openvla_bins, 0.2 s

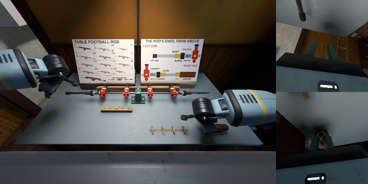R 370 191 500, 53 59 61, 0 -72 69, 22. L -468 5 495, -64 53 56, 0 73 -69, 36. Base. Head 0 46. Camera 1429, 0 -69 -72

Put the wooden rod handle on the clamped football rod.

151 112 132 125 127 129 0 128 128 128 128 128 128 84 128 128 128 128 128
